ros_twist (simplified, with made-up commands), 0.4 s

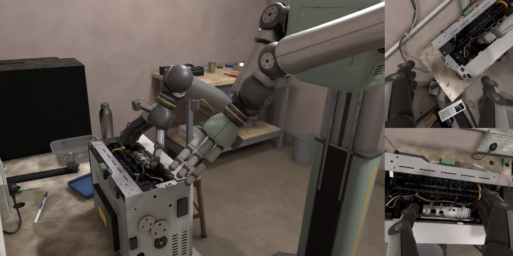R 666 -168 1025, 52 -8 -85, 11 -98 16, 123, tips 0 -71 145, 23 70 147, 0 70 147, -23 70 147. L 632 37 1059, 59 -27 -76, -67 -68 -28, 126, tips 0 76 145, 23 -74 147, 0 -74 147, -23 -74 147. Camera 992 585 1403, -52 -78 -35, -83 55 1

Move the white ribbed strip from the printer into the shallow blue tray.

right_twist: {linear: {x: 0.000, y: -0.001, z: -0.040}, angular: {x: 0.00, y: 0.00, z: 0.00}}
right_gripper: {position: 0.123}
right_thumb: {thumb_x: 0.000, thumb_y: 0.000, thumb_z: 0.000}
right_index: {index_x: 0.000, index_y: 0.000, index_z: 0.000}
right_middle: {middle_x: 0.000, middle_y: 0.000, middle_z: 0.000}
right_ring: {ring_x: 0.000, ring_y: 0.000, ring_z: 0.000}
left_twist: {linear: {x: 0.000, y: 0.000, z: 0.000}, angular: {x: 0.00, y: 0.00, z: 0.00}}
left_gripper: {position: 0.126}
left_thumb: {thumb_x: 0.000, thumb_y: 0.000, thumb_z: 0.000}
left_index: {index_x: 0.000, index_y: 0.000, index_z: 0.000}
left_middle: {middle_x: 0.000, middle_y: 0.000, middle_z: 0.000}
left_ring: {ring_x: 0.000, ring_y: 0.000, ring_z: 0.000}
